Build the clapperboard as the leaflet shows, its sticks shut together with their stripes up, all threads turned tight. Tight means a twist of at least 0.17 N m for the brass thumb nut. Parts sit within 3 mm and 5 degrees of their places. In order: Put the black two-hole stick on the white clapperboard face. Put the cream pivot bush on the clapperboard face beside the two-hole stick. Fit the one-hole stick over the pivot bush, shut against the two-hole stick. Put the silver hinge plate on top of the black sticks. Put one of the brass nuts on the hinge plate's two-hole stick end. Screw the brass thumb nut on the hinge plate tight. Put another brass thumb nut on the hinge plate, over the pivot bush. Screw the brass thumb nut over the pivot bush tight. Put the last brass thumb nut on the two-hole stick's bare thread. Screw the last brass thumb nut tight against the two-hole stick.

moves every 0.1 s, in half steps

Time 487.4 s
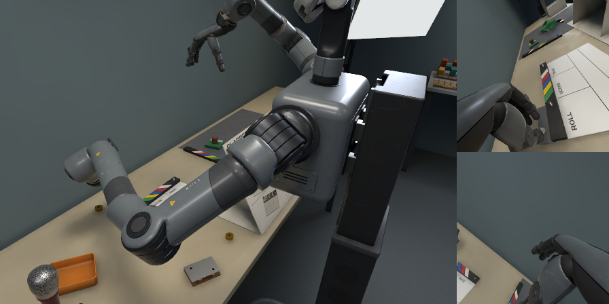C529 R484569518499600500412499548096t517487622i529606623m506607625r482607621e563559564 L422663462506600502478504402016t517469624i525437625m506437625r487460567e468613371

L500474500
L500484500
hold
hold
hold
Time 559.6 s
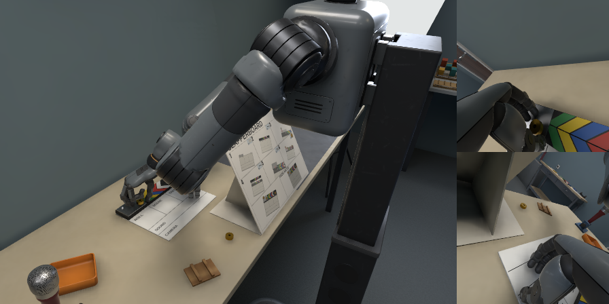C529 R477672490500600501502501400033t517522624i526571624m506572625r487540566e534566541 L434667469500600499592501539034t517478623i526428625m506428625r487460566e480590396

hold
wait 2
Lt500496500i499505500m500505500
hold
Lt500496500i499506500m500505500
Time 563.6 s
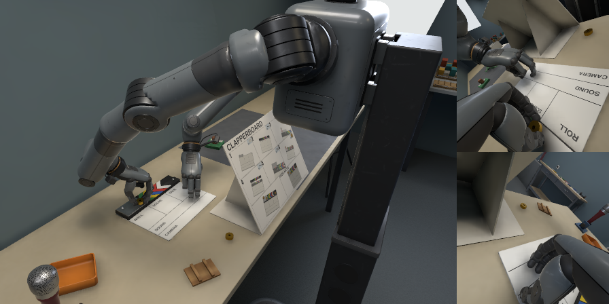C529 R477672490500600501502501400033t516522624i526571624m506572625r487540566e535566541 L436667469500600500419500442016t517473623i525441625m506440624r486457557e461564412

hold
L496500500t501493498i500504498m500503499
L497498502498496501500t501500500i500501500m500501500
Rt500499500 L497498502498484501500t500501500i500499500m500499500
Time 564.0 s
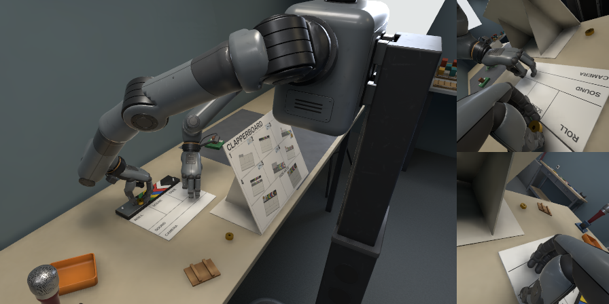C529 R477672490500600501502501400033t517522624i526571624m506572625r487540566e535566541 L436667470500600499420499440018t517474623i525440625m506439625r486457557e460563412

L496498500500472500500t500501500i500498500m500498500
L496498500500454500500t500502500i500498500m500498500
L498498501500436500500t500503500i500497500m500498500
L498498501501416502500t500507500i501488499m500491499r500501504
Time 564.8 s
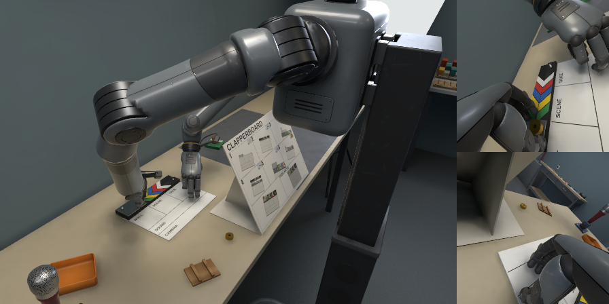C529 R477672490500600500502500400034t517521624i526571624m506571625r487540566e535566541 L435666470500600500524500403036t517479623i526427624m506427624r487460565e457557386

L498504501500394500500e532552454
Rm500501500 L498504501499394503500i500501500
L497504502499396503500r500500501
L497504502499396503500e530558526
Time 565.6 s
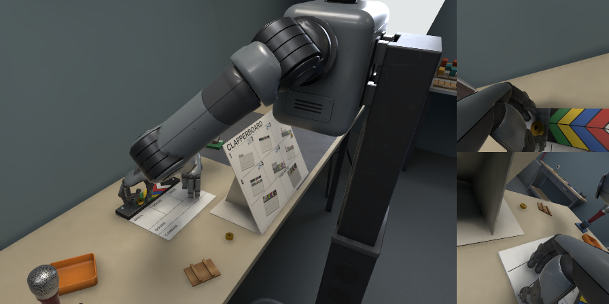C529 R477672490500600501502501400033t517522624i526571624m506572625r487540566e534566541 L434666470500600500598499520035t517479623i526428624m506428624r487460567e470580390

Rt500499500 L502506503498442501500
L501506502498470501500
hold
Rm500499500
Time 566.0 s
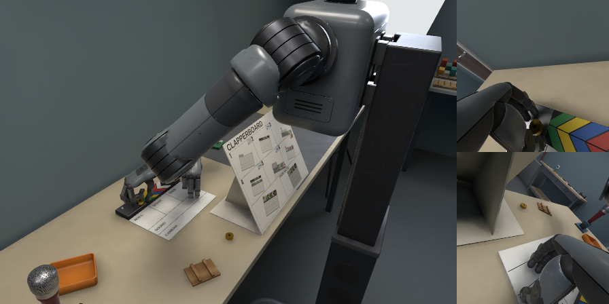C529 R477672490500600501502501400034t517522623i526571624m506572624r487540566e534566541 L434667470500600500592500539035t517479623i526428624m506428624r487460567e474584397

hold
Lt500498500i500502500m500502500
Lt500496500i500504500m500504500
Li500504500
Lt500496500i500504500m500504500
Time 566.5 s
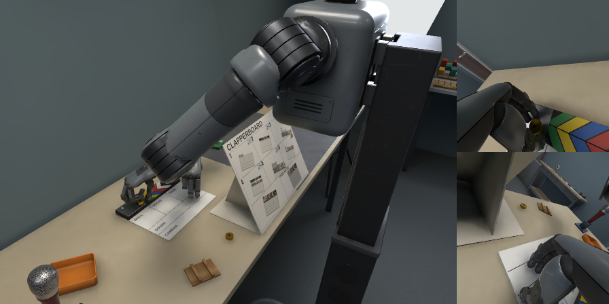C529 R477672490500600501502501400034t517521623i526571624m506572625r487540566e534566541 L434667470500600500592500539028t517476623i526431624m506431624r487460567e474584397

Lt500497500i500504500m500504500
Lt500497500i500504500m500504500
Lt500497500i500504500m500504500
Lt500497500i500504500m500504500
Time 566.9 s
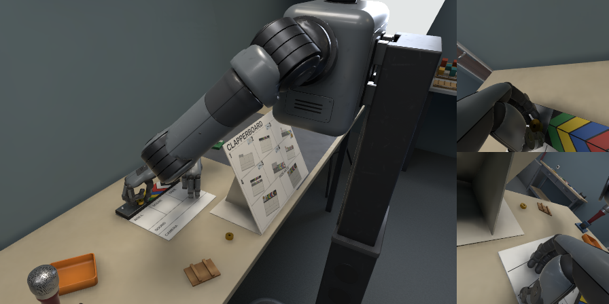C529 R477672490500600501502501400034t517521623i526571624m506572625r487540566e534566541 L434667470500600500592500539021t517473623i525435625m506436624r487460567e474584397

Lt500502500i500505500m500504500
Lt500502500i500499500m500504500
Lt500499500i500501500m500499500
Lt501492499i500503499m500502499r500500499
L499502503t501486497i499507498m500504498r500500497
Lt501491498i500505499m500503499
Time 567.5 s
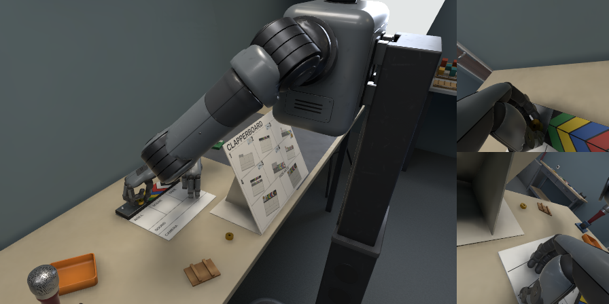C529 R477672490500600501502501400034t517521623i526571624m506572625r487540566e534566541 L434667470500600500592500539018t517472623i525437625m506438624r487459566e474584397

Rt499500500 Lt501491497i500506498m500504498r500500497
Lt501490497r500500497
Rm500501500 Lt501490498
Lr500500497
L499502503500502500500r500500497
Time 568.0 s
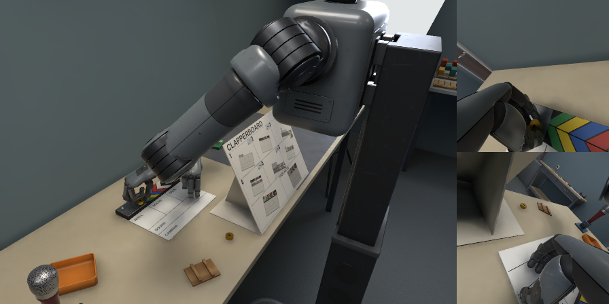C529 R477672490500600501502501400034t517522623i526571624m506572624r487540566e535566541 L434667470500600500592500539017t516471623i525438624m506439624r487459561e474584397

L498502501500514500500e490490492
L498502501500528500500r500499497
Rm500500501 L498502501499548498500t502490497i499506498
Rt500500501 L498504501499566498500
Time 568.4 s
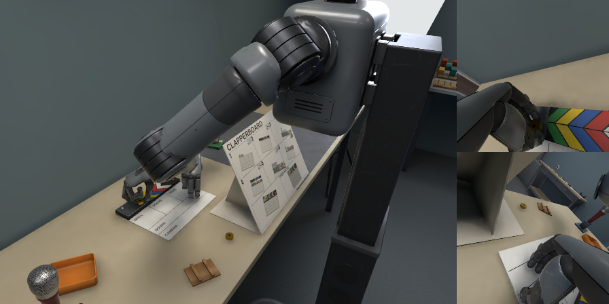C529 R477672490500600501502501400034t517522623i526571624m506572624r487540566e535566541 L434667470500600499599500512017t517471623i525437624m506439624r487459557e471581393

L498504501502584499500t502489497i499507498m500504499r500499499e470458445
L500504500502598499500t501488497m500505499
L500504500501604497500t501486496i499508498m500505498r500499499
L500504500501604497500e471444469
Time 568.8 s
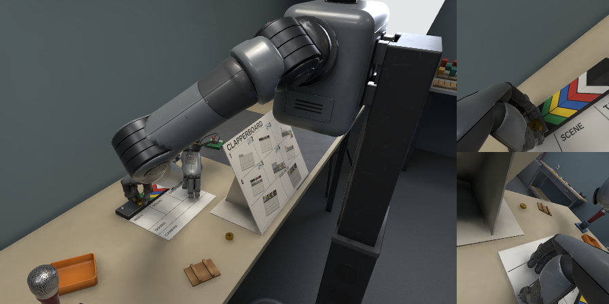C529 R477672490500600501502501400033t517522624i526571624m506572625r487540566e535566541 L435667470499600499583500444016t517471623i525438624m506439624r486457556e465572382

L500504500501604497500m500505498
L500504500501606497500
L500504500501604497500
Rm500501500 L500504500501604497500
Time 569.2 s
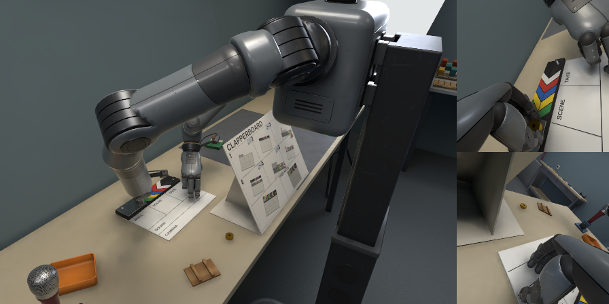C529 R477672490500600501502501400033t517522624i526571624m506572625r487540566e535566541 L435667470499600500519500402016t517471623i525438625m506439624r486457556e459560383

L500504500501606497500e480476569
L500504500500606496500
Rt499500500 L500504500498604497500
L500502500499600498500
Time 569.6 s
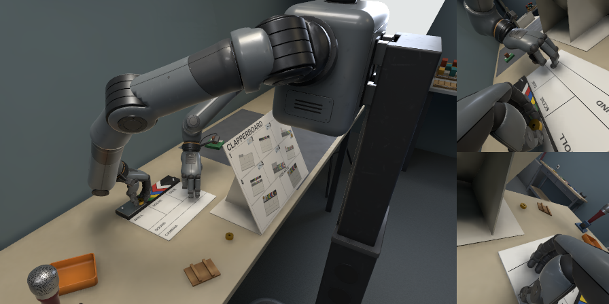C529 R477672490500600501502501400033t517522624i526571624m506572625r487540566e535566541 L435667470499600500443500418016t517471623i525438625m506439624r486457556e456558399

Rt499499500 L501502502499580498500
L501502502499556498500
L501502502499528498500
L501502502497510499500
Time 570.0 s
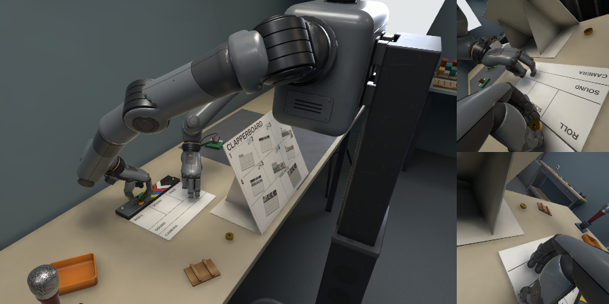C529 R477672490500600501502501400033t517522624i526571624m506572625r487540566e535566541 L435667469500600500418500442016t517471623i525438625m506439624r486457556e461564412

hold
Rm500499500
Lt501490497i500506498m500504498
L501500502500496500500t500496499i500502499m500501499
L498500501500494500500t500501500i500499500m500499500
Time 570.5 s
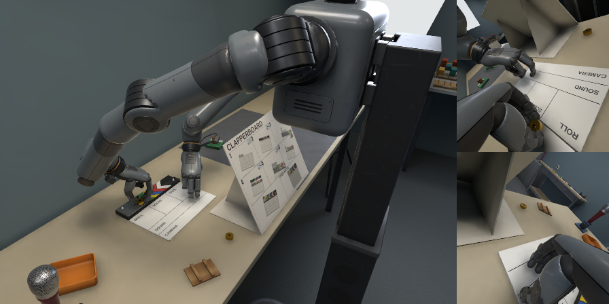C529 R477672490500600501502501400033t517522624i526571624m506572625r487540566e535566541 L435667469500600499418499442017t517472623i525438624m506439624r486457556e461564412

L498498501500484500500t500501500i500498500m500498500
Rt499499500 L498498501500472500500t500501500i500498500m500498500
L498496501500454500500t500502500i500498500m500498500
L498498501500434500500t500505500i501493500m500493500r500501502
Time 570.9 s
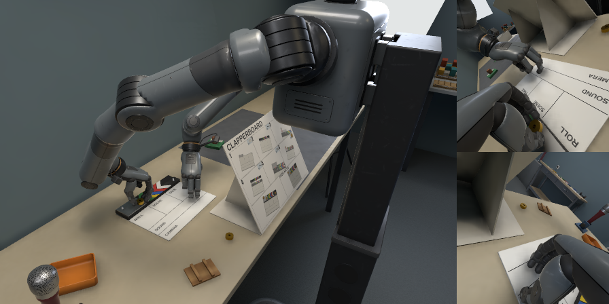C529 R477672490500600501502501400034t517522623i526571624m506572625r487540566e535566541 L435667469500600499432499426022t517474623i525435625m506436624r486457556e458561406

L499498503501416502500t500507500i501493500m500492500r500501505
L499500503501402502500t500504500r500502507
L498500501501396502500m500497501r500502506
L498502501501394502500r500501505
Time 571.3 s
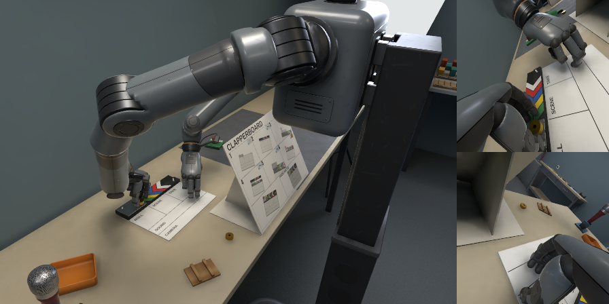C529 R477672490500600501502501400034t517521623i526571624m506572625r487540566e535566541 L435667470500600499494499400034t517479623i526429625m506429624r487460563e456556389

L498504501501394502500r500500504
L497504502500396500500
L496502500498396501500
L496502500499394503500
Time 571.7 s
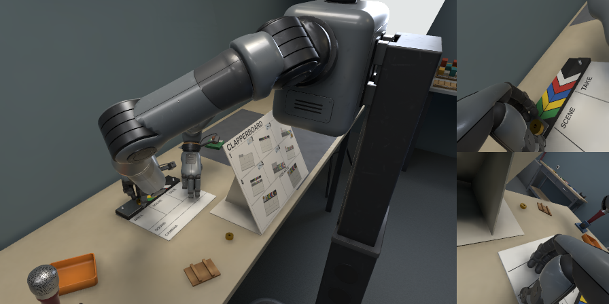C529 R477672490500600500502500400034t517521623i526571624m506572625r487540566e535566541 L434667470501600499566499425034t517479623i526428625m506428625r487460566e462565380

L498504501499394503500e533562522
Rm500501500 L499504503499394503500
L498504504499394503500e530556559
L499504503498398501500
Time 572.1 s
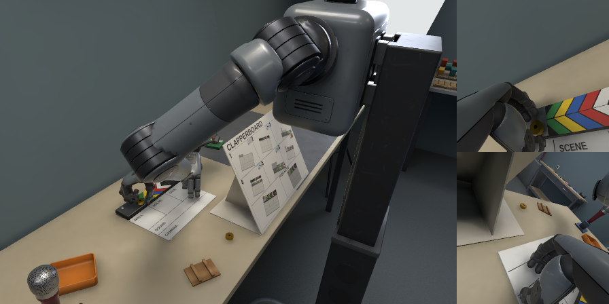C529 R477672490500600501502501400034t517521623i526571624m506572624r487540566e535566541 L434667470500600501600500494034t517479623i526428625m506428625r487460567e468577387

L499504503497418502500
L501504502497442499500
Rt500500501 L500504500498470501500
L500502500498490501500
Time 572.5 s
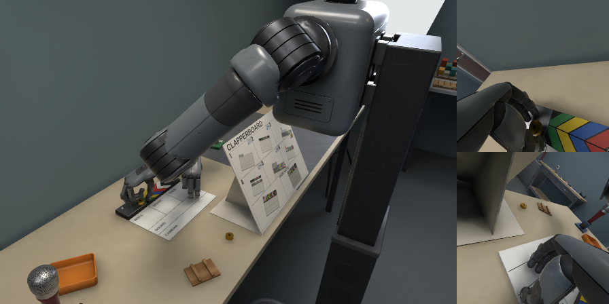C529 R477672490500600501502501400033t517522623i526571624m506573624r487540566e535566541 L434667470500600500592500538034t517479623i526428625m506428625r487460567e473584397

hold
Rt500499500m500499500 L498502501
hold
hold
Lt500496500i500504500m500505500
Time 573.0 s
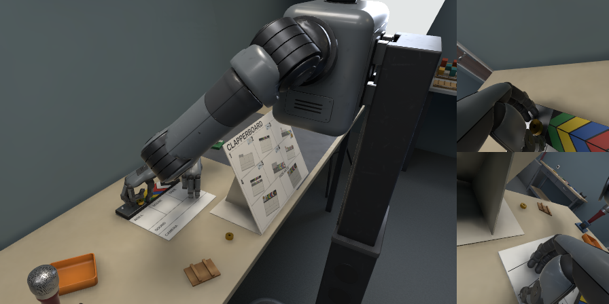C529 R477672490500600501502501400033t517522623i526571624m506572624r487540566e534566541 L434667470500600499592501539034t517479623i526428625m506429625r487460567e473584397

L497502502
Lt500496500i500504500m500506500
Lt500496500i500505500m500506500
Lm500506500
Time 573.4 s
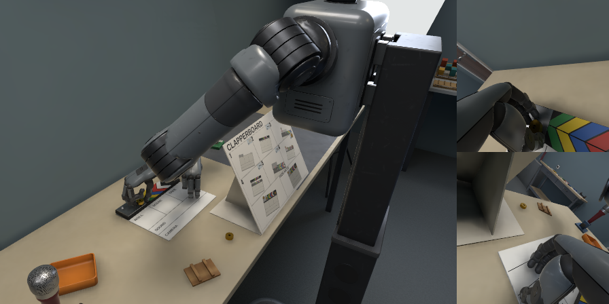C529 R477672490500600501502501400033t517522623i526571624m506572624r487540566e534566541 L434667470500600499592501539022t517474623i525434625m506436625r487460567e473584397

Lt500497500i500505500m500506499
Lt500497500i500505500m500501499
Rt499499501 Lt500501500i500505500
Li500505500
Rm500500501 Lt500497500i500501500m500502500
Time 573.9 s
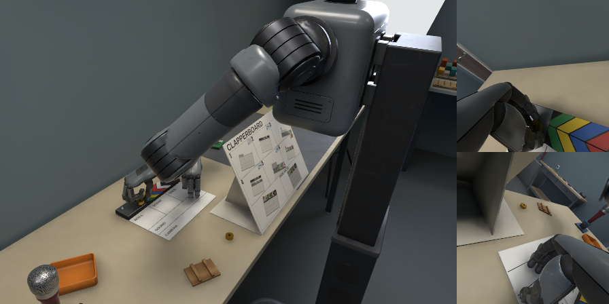C529 R477672490500600501502501400033t517522624i526571624m506572625r487540566e534566541 L434667470500600499592501539019t517474623i525439625m506437624r487460567e473584397

Lt501491498i500503498m500505498r500500498
Rm500501500 Lt501490498i500504498r500500497
Rm500501500 Lt501492498
L499502503t501492498r500500497
Lt501490497i500505498m500505498r500500497
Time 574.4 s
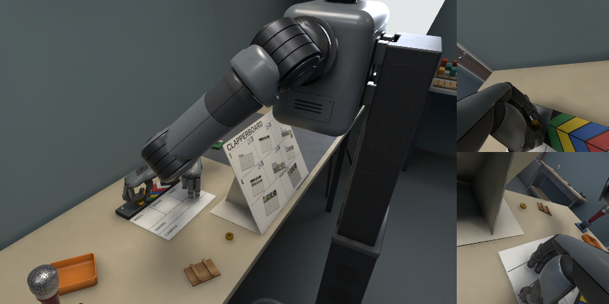C529 R477672490500600501502501400033t517522624i526571624m506572625r487540566e534566541 L434667470500600499592501539017t517471623i525439624m506438624r487459563e474584397

Rt499499500 Lm500506498
L498504501500508500500r500500497
L498504501500520500500i500506499e488488484
L498502501502538499500t501489498r500500497
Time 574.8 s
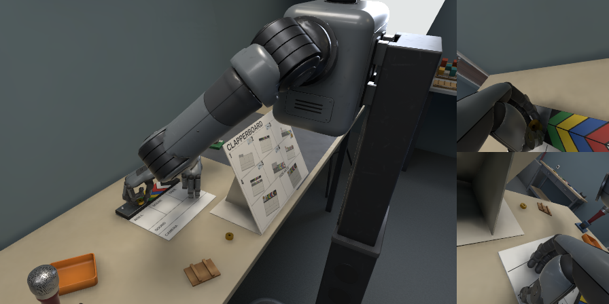C529 R477672490500600501502501400034t517522624i526571624m506572625r487540566e534566541 L434667470499600499596501529016t517471623i525439624m506438624r487459560e472583396

L498502501501556497500t500488497i499507498m500507497r500499497
L500504500499574498500
Rm500499500 L500504500500592500500t500486497e470452445
L500504500501602497500t501486496r500499499
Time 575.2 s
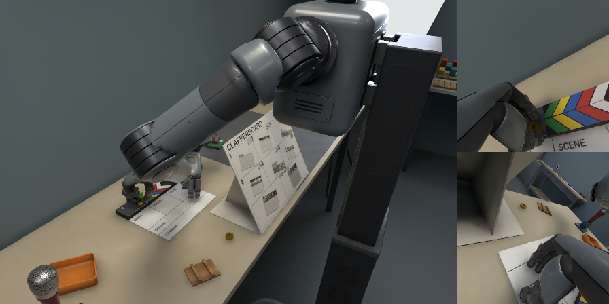C529 R477672490500600501502501400034t517522624i526571624m506572625r487540566e535566541 L434667470499600499595501470016t517471623i525440624m506438624r487458557e467576386

Rt500499500 L500504500501604497500
L499504498501606497500e472446475
L499504498501606497500t501486496r500499500
L499504498501606497500
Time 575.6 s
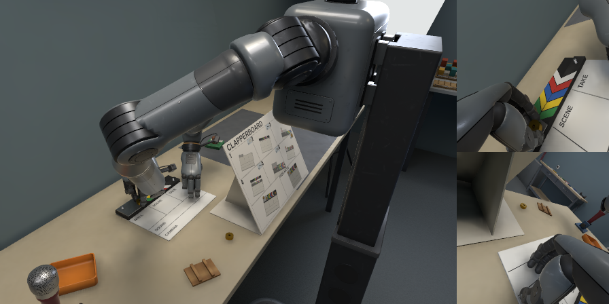C529 R477672490500600501502501400034t517521623i526571624m506572625r487540566e535566541 L435668470499600499546500411016t517471623i525440624m506438624r486457556e461564381

L499504498501604497500
L497504499501604497500
Rm500501500 L497504499501604497500e486488575
L497502499499606498500
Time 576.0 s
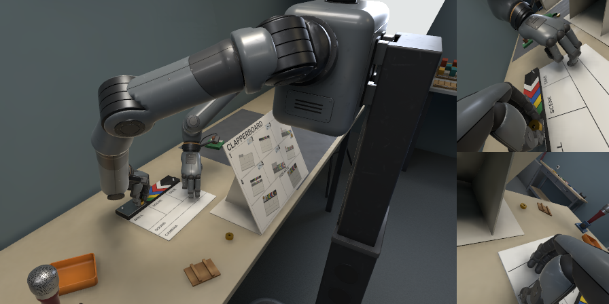C529 R477672490500600501502501400034t517521623i526571624m506572624r487540566e535566541 L435668470499600500470500405016t517471623i525440624m506438624r486457557e456557392

L497502499499606498500
L496502500499592498500
L497502502497570499500
L497502502497542499500
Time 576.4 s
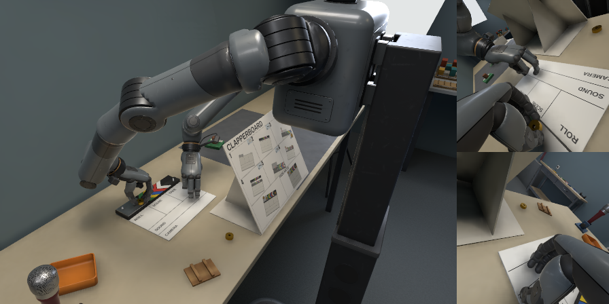C529 R477672490500600501502501400034t517522623i526571624m506572624r487540566e535566541 L435668469500600500421499439016t517471623i525440624m506438624r486457557e459563410

L497502502499518498500
hold
hold
L497500502500498500500t500490497i500505498m500506498
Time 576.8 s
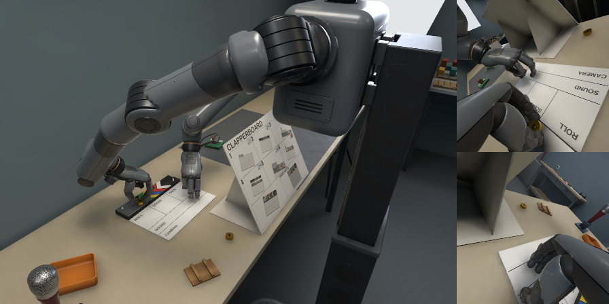C529 R477672490500600501502501400034t517522623i526571624m506572624r487540566e535566541 L435668469500600500418500442016t517471623i525440624m506438624r486457557e461565413

L497500502500494500500t500497499i500502499m500502499
Rm500499500 L498498501498484501500t500501500i500499500m500499500
L498496501498474501500t500501500i500499500m500499500
L497498502500454500500t500502500i500498500m500498500
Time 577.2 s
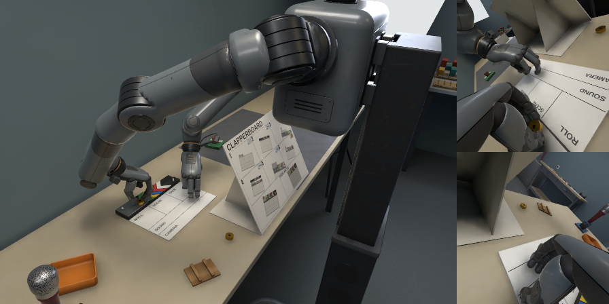C529 R477672490500600501502501400034t517522623i526571624m506572624r487540566e534566541 L435667470500600499428499431019t517473623i525438624m506436624r486457557e459562409

L497498502501434502500t500502500i500498500m500498500
Rt500500501 L498498501501416502500t500506500i501493500m500494500r500501502
L499500503501402502500i501491500m500493500r500501505
L501502502501396502500t500504500r500501505
